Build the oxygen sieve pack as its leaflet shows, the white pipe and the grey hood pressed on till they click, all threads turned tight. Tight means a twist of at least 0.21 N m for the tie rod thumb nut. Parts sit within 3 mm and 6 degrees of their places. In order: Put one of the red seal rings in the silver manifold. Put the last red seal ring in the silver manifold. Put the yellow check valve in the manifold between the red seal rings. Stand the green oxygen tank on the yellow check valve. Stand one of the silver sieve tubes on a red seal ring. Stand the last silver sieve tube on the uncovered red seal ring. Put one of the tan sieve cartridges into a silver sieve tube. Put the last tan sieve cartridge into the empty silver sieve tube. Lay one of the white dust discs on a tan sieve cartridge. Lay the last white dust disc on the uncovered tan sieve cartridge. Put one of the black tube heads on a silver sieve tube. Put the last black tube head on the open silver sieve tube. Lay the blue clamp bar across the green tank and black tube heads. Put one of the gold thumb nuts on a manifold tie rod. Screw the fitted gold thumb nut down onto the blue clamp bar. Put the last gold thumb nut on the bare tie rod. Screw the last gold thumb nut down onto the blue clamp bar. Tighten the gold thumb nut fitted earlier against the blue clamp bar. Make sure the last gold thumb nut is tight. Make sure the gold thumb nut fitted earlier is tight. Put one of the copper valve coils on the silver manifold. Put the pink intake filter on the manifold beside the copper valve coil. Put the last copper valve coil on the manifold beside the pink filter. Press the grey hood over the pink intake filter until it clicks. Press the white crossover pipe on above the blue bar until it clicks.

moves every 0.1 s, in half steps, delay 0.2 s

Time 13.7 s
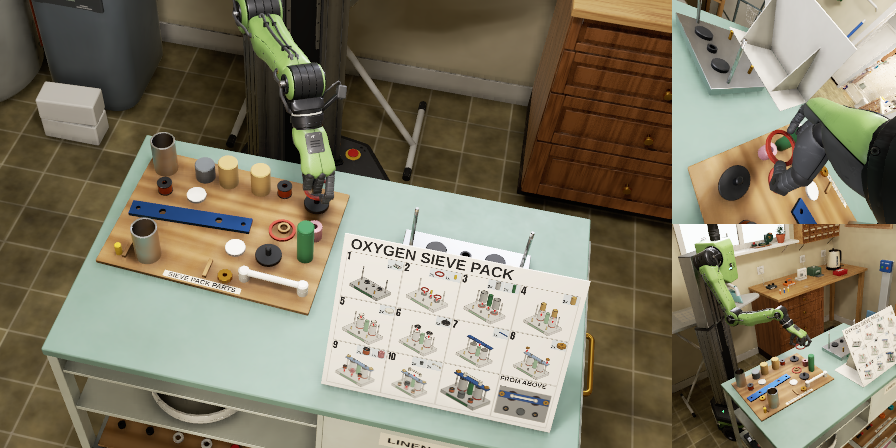C551 R505847551492600497534500406032t516515608i516579608m506545563r490543556e470809640

R500502496 B500500509
R499502497 B501500519
R502500501 B501500532
B500500543
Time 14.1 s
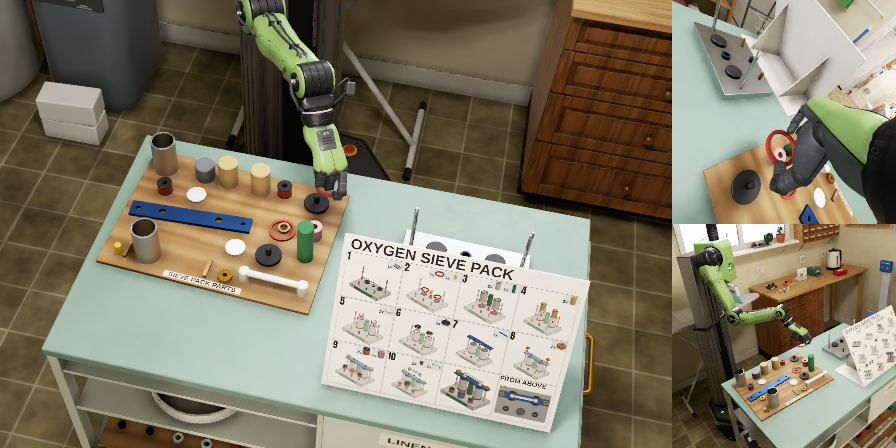C551 R511847551492600497537500407032t516515608i516579608m506545563r490543556e472809640

B500500552
R502500501 B500500560
B500500567
B500500574
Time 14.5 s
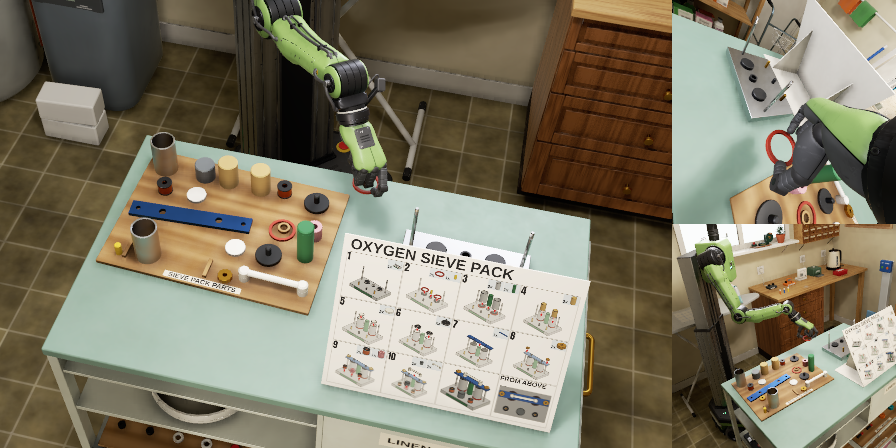C551 R534847555493600495551500414032t516515608i516579608m506545563r490543556e483809637

R502500501 B500500578
B500500581
B500500581
B500500581
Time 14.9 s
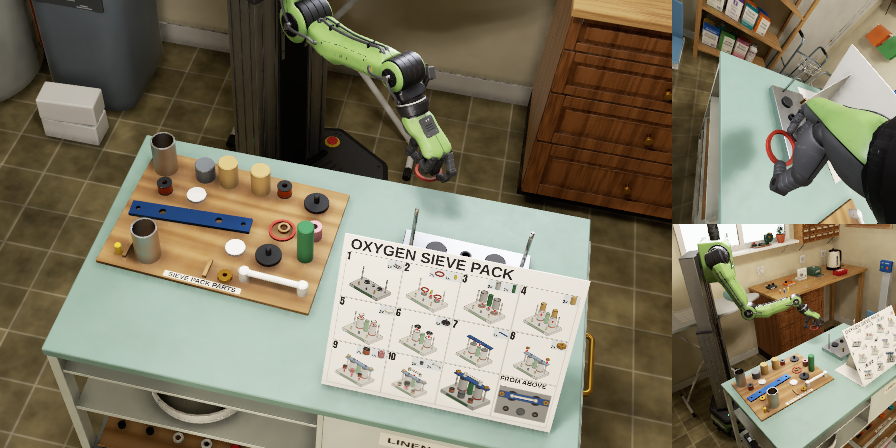C551 R567847567494600494569500427032t516515608i516579608m506545563r490543556e499809636

B500500579
B500500576
B500500570
B500500562
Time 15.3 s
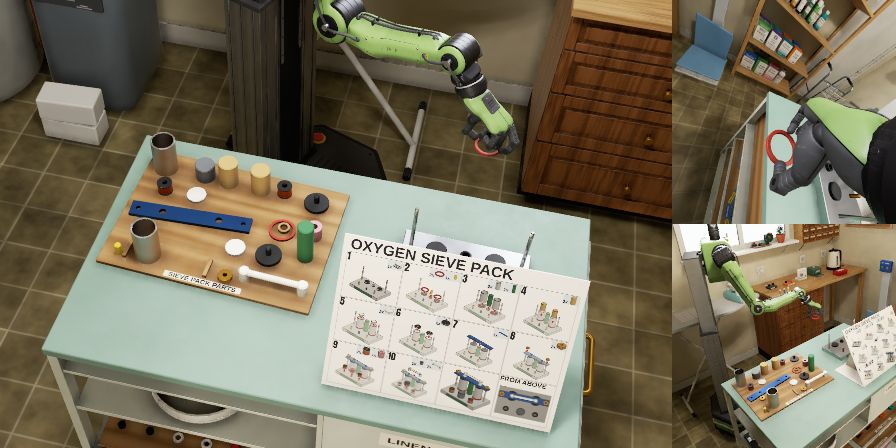C551 R598847587495600493584500445032t516515608i516579608m506545563r490543556e516809638

B500500554
B500500546
R498498499 B500500536
B500500525
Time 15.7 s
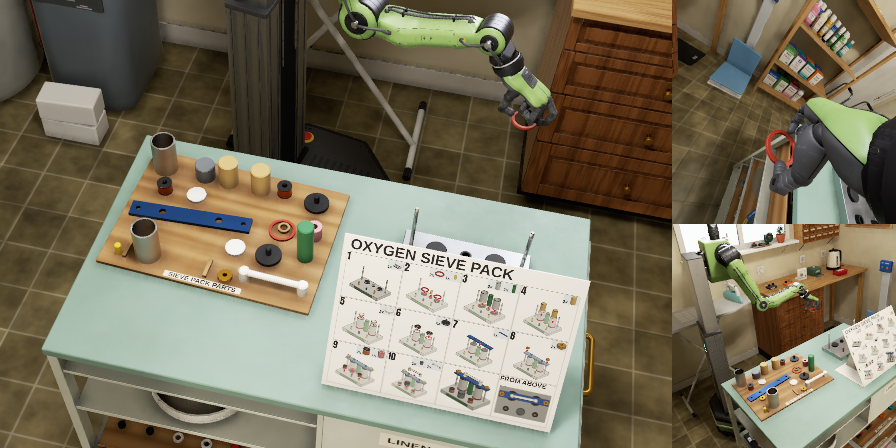C551 R617847606496600492591500460032t516515608i516579608m506545563r490543556e528809642

B500500513
R498500499
hold
hold
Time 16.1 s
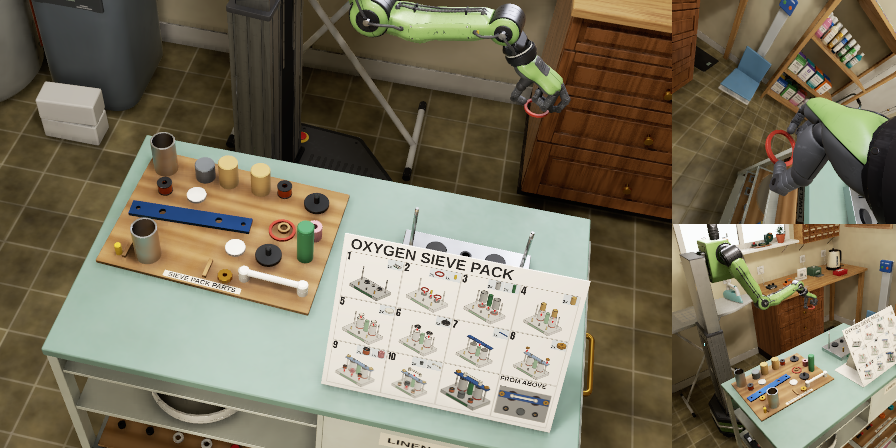C551 R622847611497600492593500464032t516515608i516579608m506545563r490543556e531809644

hold
Rt501505500i500494498
hold
hold
R485498479500508500500
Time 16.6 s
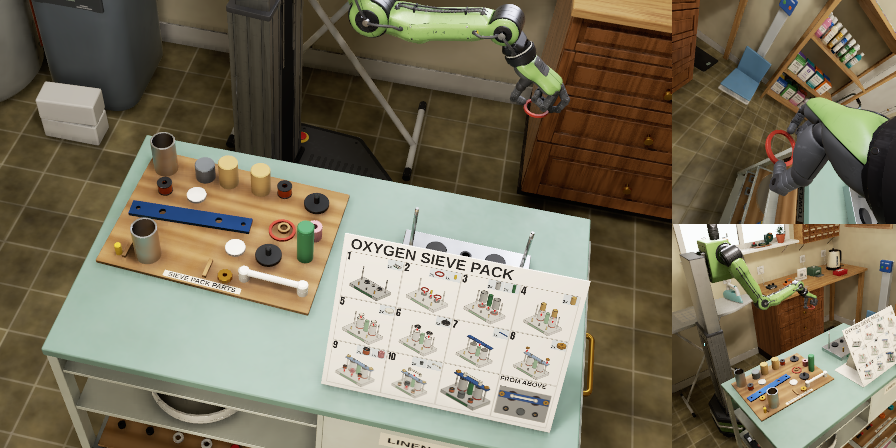C551 R622847611497600492593500464032t516515608i516578608m506545563r490543556e531809644

R467496454500518500500
R451492433500528500500
R443490421500534500500
R441486416500536500500
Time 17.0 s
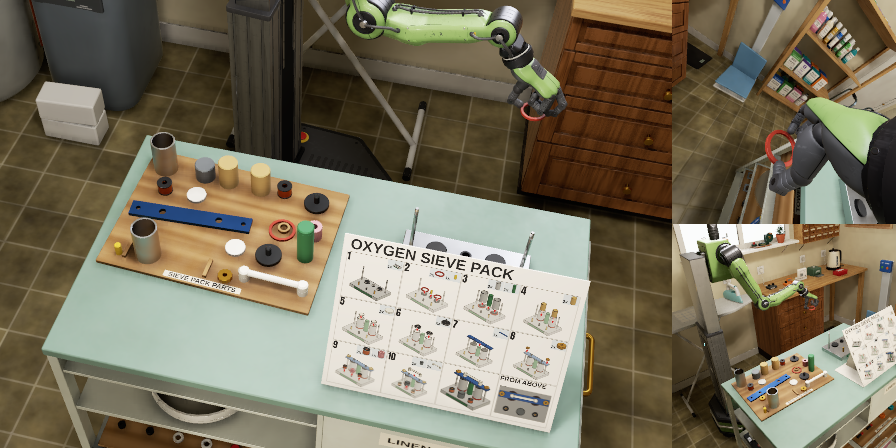C551 R617847605496600492590500456032t516515609i516578608m506545563r490543556e526809639

R443486417500538500500
R444484419500538500500
R447484423500538500500
R448484425499536502500
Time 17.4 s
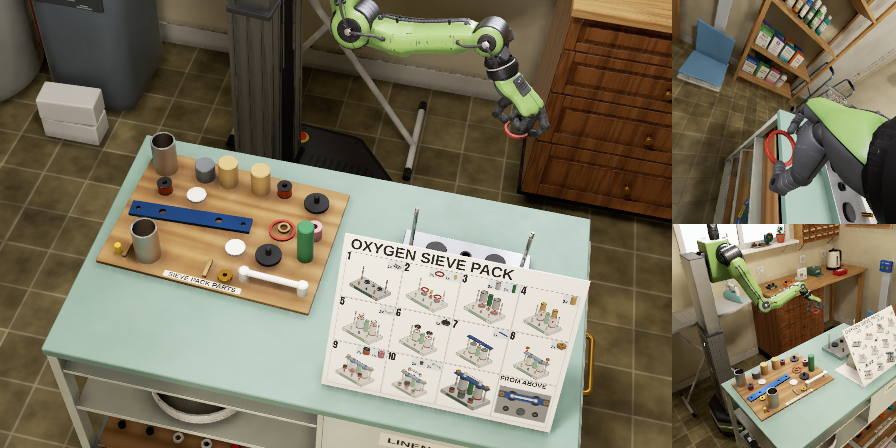C551 R605844588495600494575500434032t516515609i516578608m506545563r490543556e519807628

R449486428499536502500
R450484431500536500500
R453484434500538500500
R454486436500538500500
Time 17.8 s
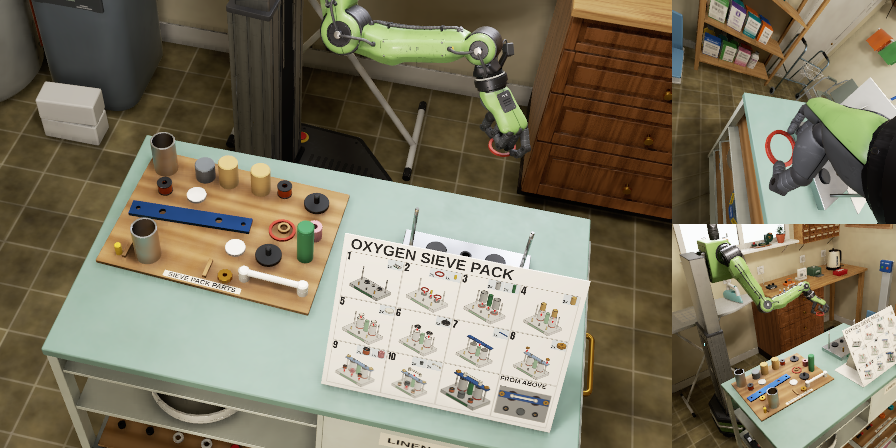C551 R595841573493600495554500416032t516515609i516578608m506545563r490543556e514803618

R456486437500536500500
R455486439499536502500
R457486440499536502500
R457488442500538500500
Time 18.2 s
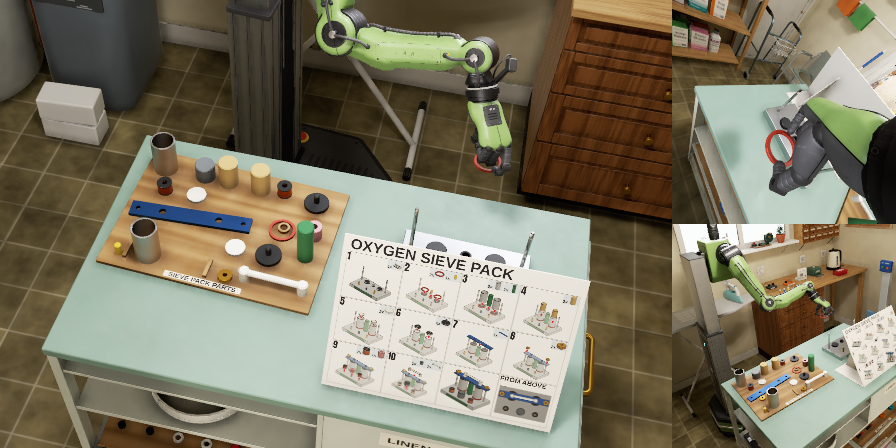C551 R586838559492600498530500404032t516515609i516578608m506545563r490543556e513798611

R458488442500538500500
R457488442500536500500
R457488442500536500500
R454488438499536502500
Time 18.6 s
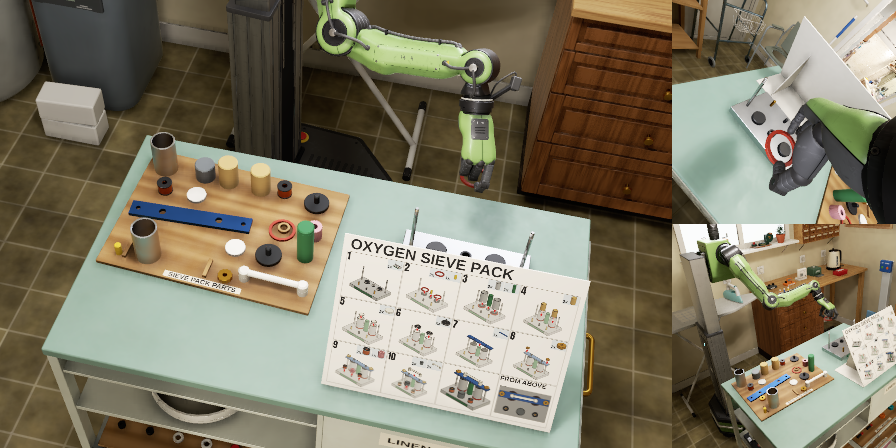C551 R577836547491600500502500400032t516515609i516578608m506545563r490543556e514793606

R452488438500536500500t499506499
R455492441498530499500
R463496453498522499500
R477496471500512500500
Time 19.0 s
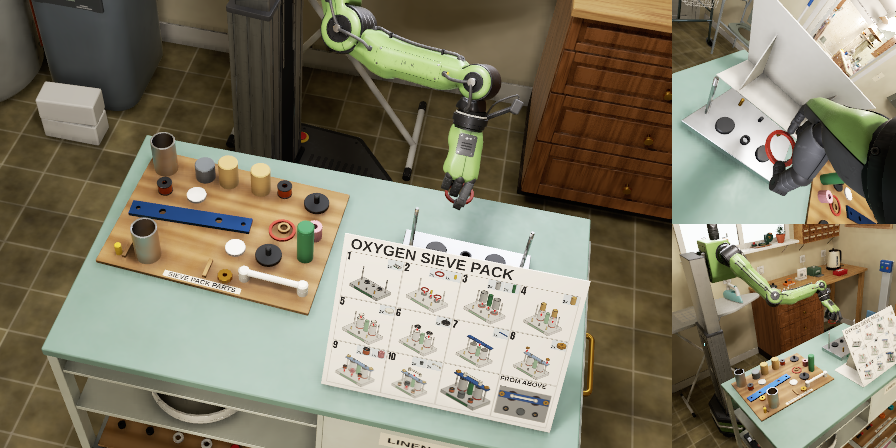C551 R568834534492600503476500403032t516515609i516578608m506545563r490543556e517787600

hold
hold
hold
hold
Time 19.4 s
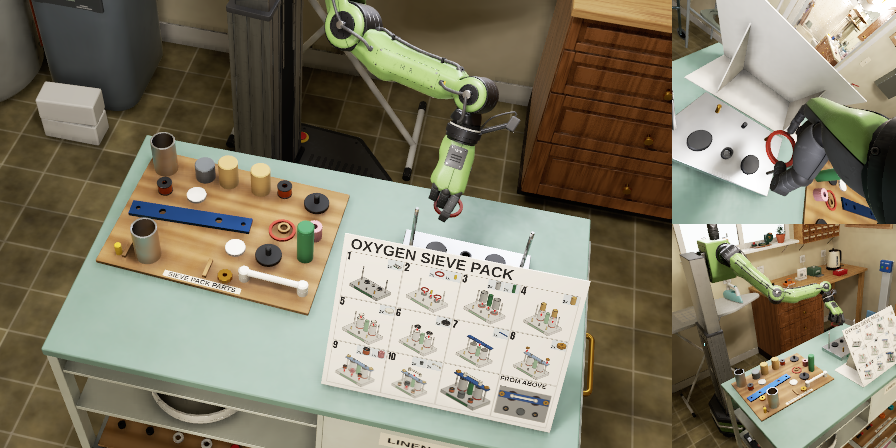C551 R564833529492600503469500405032t515515609i516578608m506545563r490543556e518785599

hold
R500504500
R500514500e498514499
R499528502e498530499
